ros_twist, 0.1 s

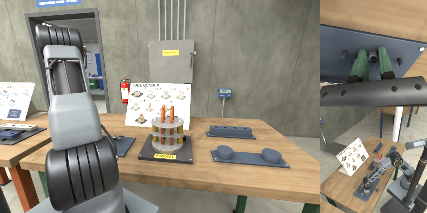R 266 391 22, 0 0 -100, -67 74 0, 21. Base. Camera -77 -261 392, 83 49 -28, 50 -86 -1

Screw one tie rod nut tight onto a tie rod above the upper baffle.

twist: {linear: {x: 0.000, y: 0.000, z: 0.000}, angular: {x: 0.00, y: 0.00, z: 0.00}}
gripper: {position: 0.000}
cmd_vel: {linear: {x: 0.000, y: 0.000}, angular: {z: 0.00}}
